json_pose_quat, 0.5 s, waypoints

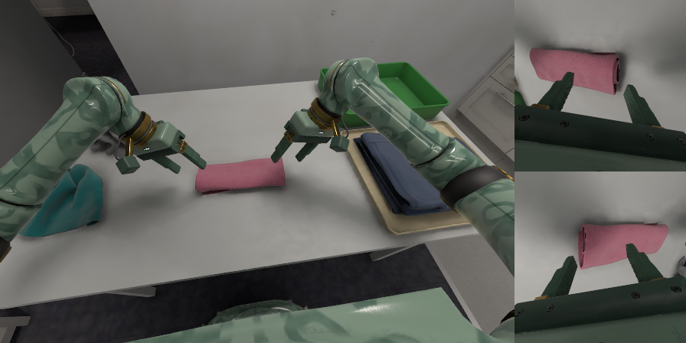R 485 -133 104, -5 45 -89, -25 86 44, 75. L 491 119 103, -5 -44 -90, 27 86 -44, 76. Base. Head -8 56. Camera 183 -10 505, 55 -8 -83, -14 -99 0
{"right": {"position": [0.485, -0.133, 0.104], "rotation": [0.003, -0.131, 0.964, 0.231], "gripper": 0.075}, "left": {"position": [0.491, 0.119, 0.103], "rotation": [0.007, 0.141, 0.964, -0.227], "gripper": 0.076}, "base": [0.000, 0.000, 0.000], "head": [-0.140, 0.977]}

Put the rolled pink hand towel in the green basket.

{"right": {"position": [0.485, -0.135, 0.104], "rotation": [-0.019, 0.027, 0.960, 0.278], "gripper": 0.072}, "left": {"position": [0.491, 0.120, 0.103], "rotation": [-0.015, -0.012, 0.960, -0.281], "gripper": 0.073}}
